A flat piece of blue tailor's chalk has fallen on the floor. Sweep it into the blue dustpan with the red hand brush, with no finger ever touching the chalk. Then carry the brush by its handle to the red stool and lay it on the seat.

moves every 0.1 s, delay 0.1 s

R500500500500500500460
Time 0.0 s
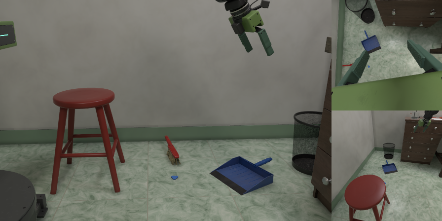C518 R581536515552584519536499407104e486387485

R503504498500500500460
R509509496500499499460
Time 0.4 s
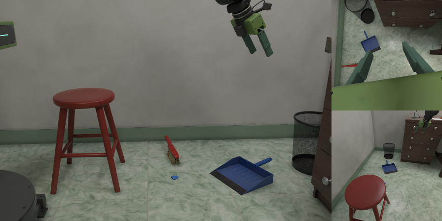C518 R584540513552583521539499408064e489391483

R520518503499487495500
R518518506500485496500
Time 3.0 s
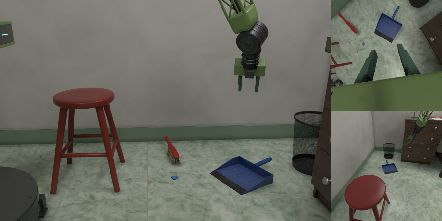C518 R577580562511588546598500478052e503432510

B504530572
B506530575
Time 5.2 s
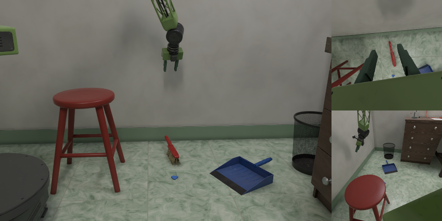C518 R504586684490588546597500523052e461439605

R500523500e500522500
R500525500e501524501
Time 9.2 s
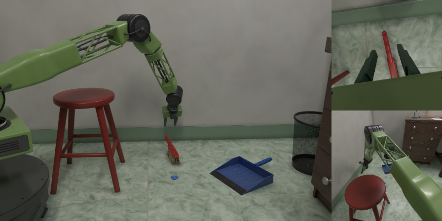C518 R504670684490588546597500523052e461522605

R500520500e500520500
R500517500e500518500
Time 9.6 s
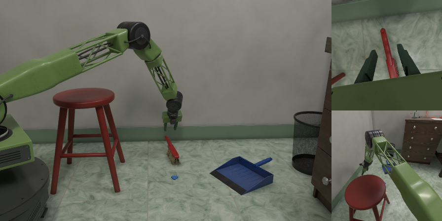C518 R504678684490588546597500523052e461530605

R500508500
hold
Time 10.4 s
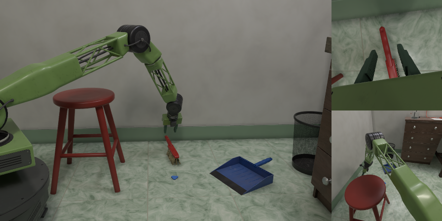C518 R504681684490588546597499523052e461533606

R494530509
R494534512
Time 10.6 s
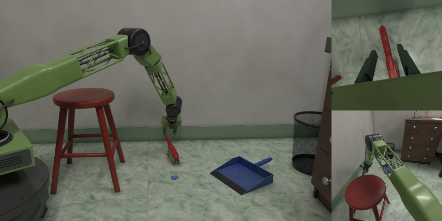C518 R503687686490588546597500523052e461538608

R493535513500499500500
R495530514
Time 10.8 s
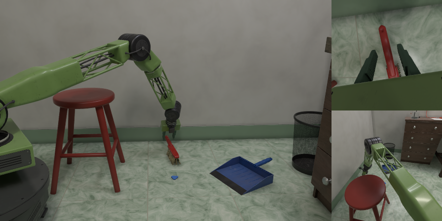C518 R501695689489588546597500523052e460545610

R497523512
R499516508
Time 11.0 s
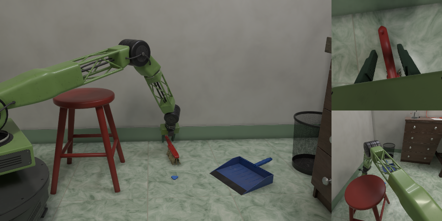C518 R500700691489588546597500524052e460551613

R500508504
hold
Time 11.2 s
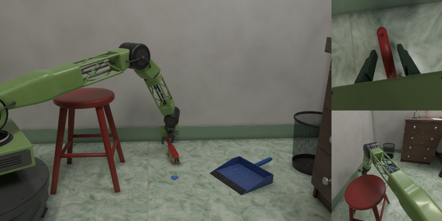C518 R500702692489588546597500524052e460553613

hold
hold
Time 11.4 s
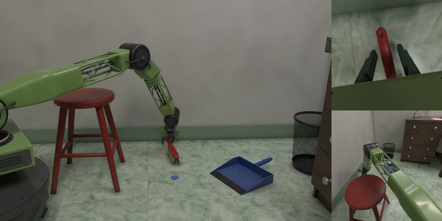C518 R500702692489588546597500524052e460553613

R500500500500500500460
R500500500500500500460
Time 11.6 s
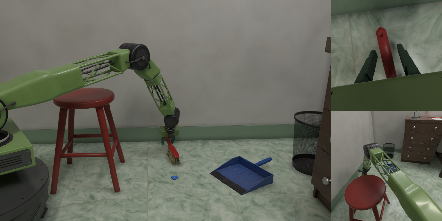C518 R500702692489588546597500524052e460553613

R500500500500500500460
R500500500500500500460
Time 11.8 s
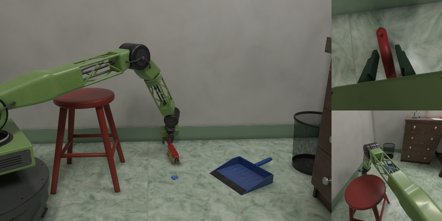C518 R500702692489588546597500524029e460553613

R500500500500500500471
hold
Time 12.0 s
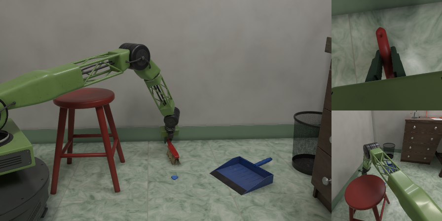C518 R500702692489588546597500524022e460553613

hold
hold
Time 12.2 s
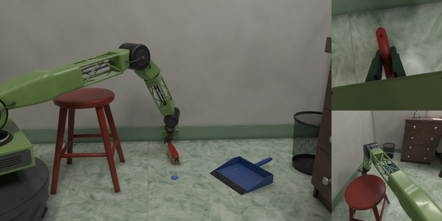C518 R500702692489588546597500524021e460553613

hold
hold
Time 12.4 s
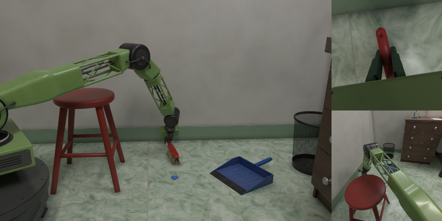C518 R500702692489588546597500524021e460553613

R500492499
R500483496
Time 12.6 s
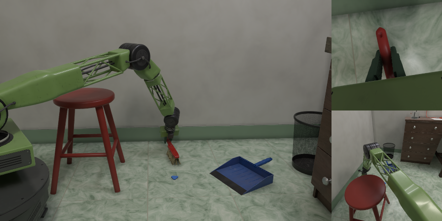C518 R500701692489588546597500523021e460552613

R503474487500502500500
R504470477499504500500
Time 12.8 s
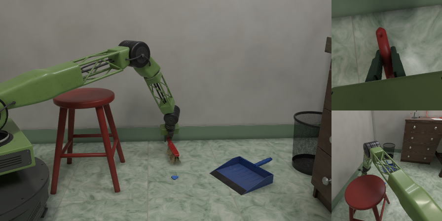C518 R501696690490588547598500522021e460547611

R506474468498509500500
R507481463498514500500
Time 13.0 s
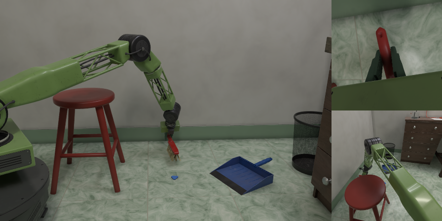C518 R502690683493588547599500516021e461538608

R508489462499517500500
R508492463499518500500
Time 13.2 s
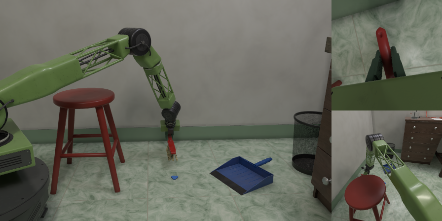C518 R504687675499588548600500503021e462532604

R507495464498517500500
R506495466498515500500
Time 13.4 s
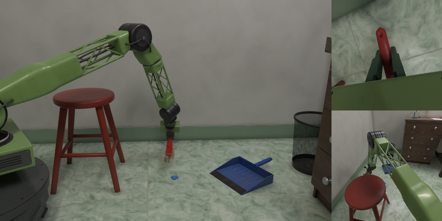C518 R506686668505588548599500490021e463528601

R506496468499514500500
R506497469499514500500
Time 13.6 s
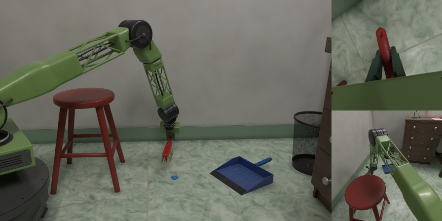C518 R507685661510588547598500479021e464525598

R506496470499514500500
R505495470499514501500
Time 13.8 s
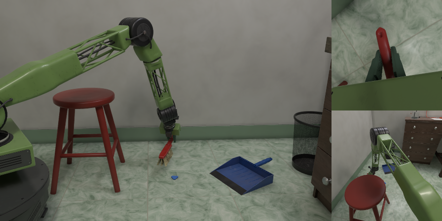C518 R509684653516588545594500466021e465522596

R505496468499513501500
R506496467499511500500
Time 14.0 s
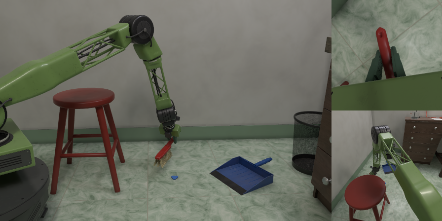C518 R510683648519588544591500459021e466520593

R504496472499507500500
R503497480
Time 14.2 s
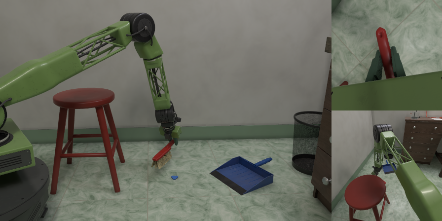C518 R511682641522588543589500454021e468518590

R502498489498501501500
hold
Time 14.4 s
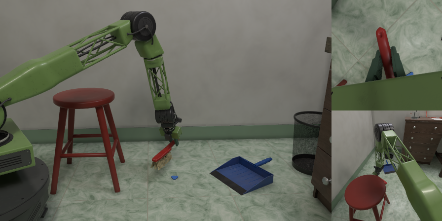C518 R512682638522588542588500453021e468517588

hold
hold
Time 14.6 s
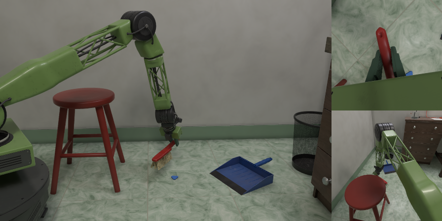C518 R512682639522588542588500453021e468517589

R499500500
hold
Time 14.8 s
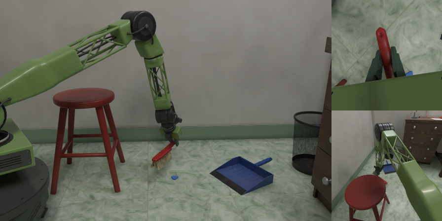C518 R512682639522588542588500453021e468517589

R499500499
R499500499
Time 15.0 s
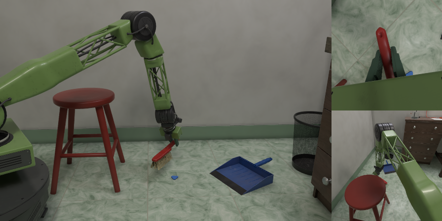C518 R512682639522588542588500453021e468517589

hold
hold
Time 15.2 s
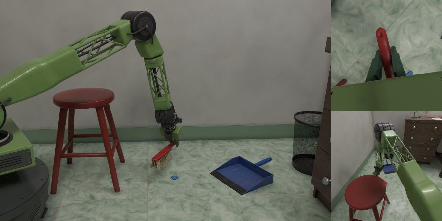C518 R512682638522588542588500453021e468517589

R501509498
R503518497
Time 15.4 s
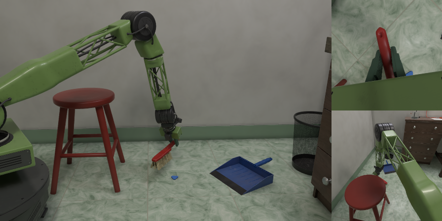C518 R512683638522588542588500453021e469518589

R505528497
R507531497499501500500
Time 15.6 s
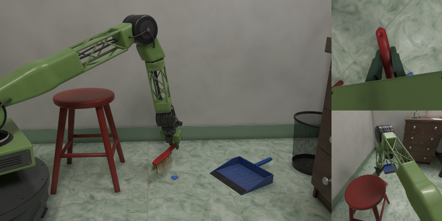C518 R513689638522588542589500453021e471523589

R505533497
R504527497
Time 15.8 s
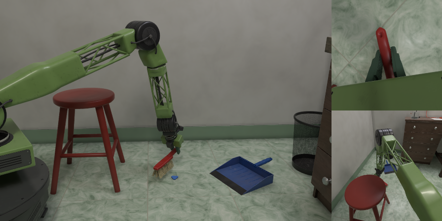C518 R514697637522588541588500453021e473530590

R506517496
R510509494
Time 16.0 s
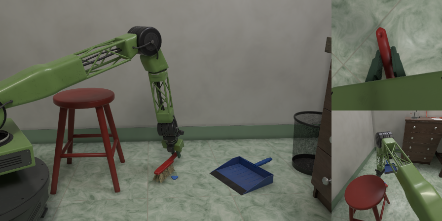C518 R515701637522588541588500453021e475534590

R514502491
R517501489
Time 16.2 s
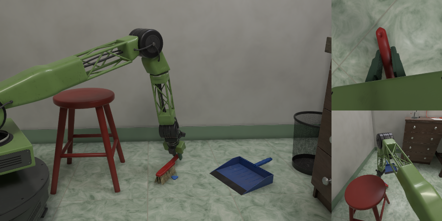C518 R518702635522589541588500453021e477535588

R520500489
R523500487
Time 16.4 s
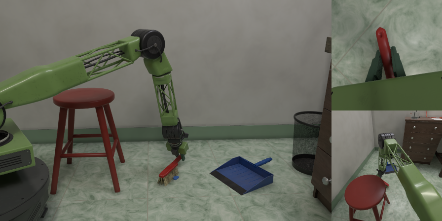C518 R524702632522589541588500453021e479536586

R529499484
R533499482
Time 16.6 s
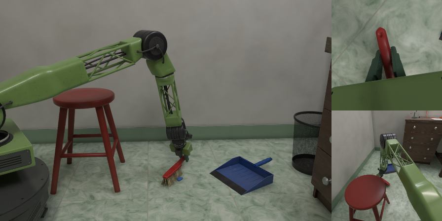C518 R531702628522588541588500453021e482537582

R534500480500499500500
R531500482500498500500
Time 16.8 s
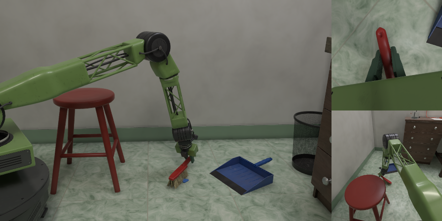C518 R538702624522588541589500454021e486539576

R517500489499492500500
R502500496499485500500
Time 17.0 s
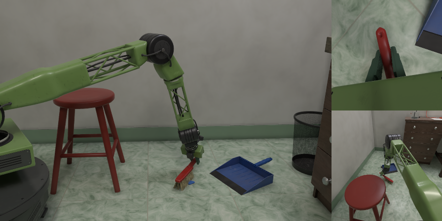C518 R541702623520589542591500458021e488540573

R496499498500482500500
R494499498500482501500
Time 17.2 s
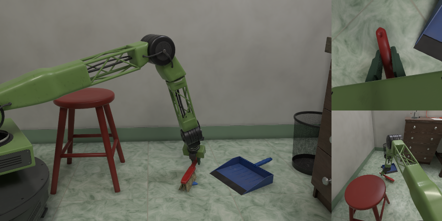C518 R540702622514588545596499471021e490540571

R493500498499481501500
R494500497499481500500
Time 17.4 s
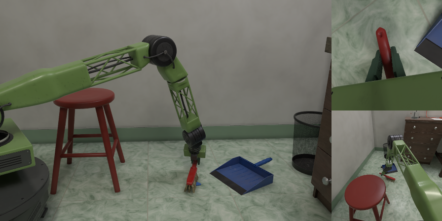C518 R539702622507588546599500485021e491541569

R495500496500482500500
R495499496500482501500
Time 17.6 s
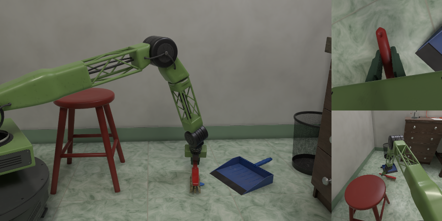C518 R538702621501588547600499499021e492542567

R495500496499481501500
R495500497499481500500
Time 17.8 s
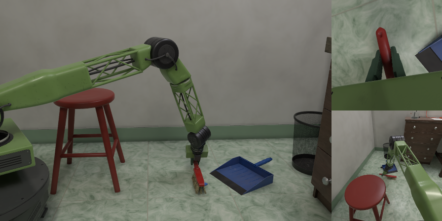C518 R537702620494588547599500513021e493544566

R495500496499481500500
R496499496499482500500
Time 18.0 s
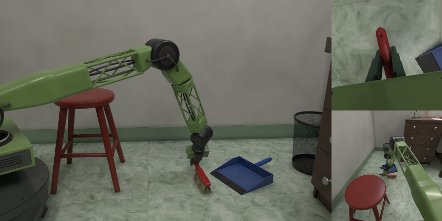C518 R535702619486588545595500531021e494545566

R497500495500483500500
R498499496500485500500
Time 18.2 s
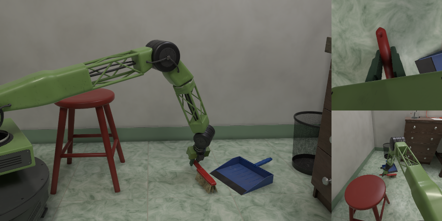C518 R535702619481588543592500540021e494546565

R499500497499489500500
R499500498499493500500
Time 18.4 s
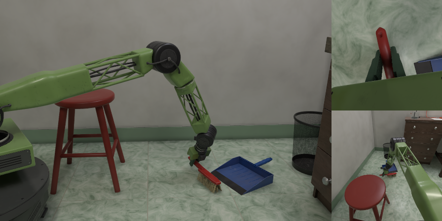C518 R535702618477588541587500549021e495548565

R499500498499496500500
hold
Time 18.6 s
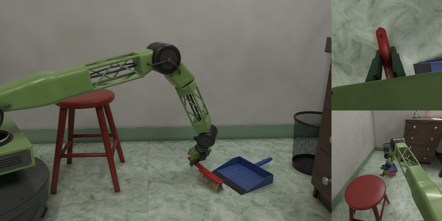C518 R534702618476588540586500551021e495548565

hold
hold
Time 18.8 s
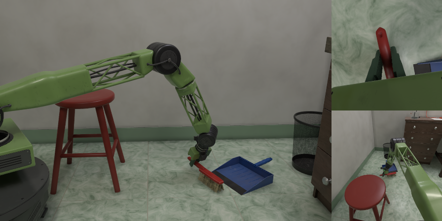C518 R534702618476588540586500551021e495548565

hold
hold
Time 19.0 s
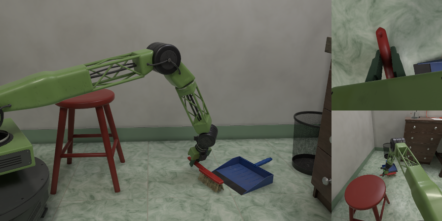C518 R534702618476588540586500551021e495548565

R501499500
hold
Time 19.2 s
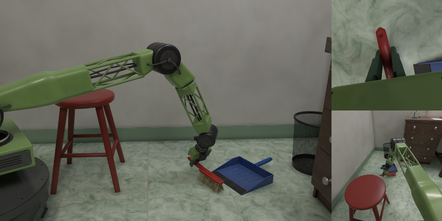C518 R535702618476588540586500551021e495548565

R501499500499500499500
hold
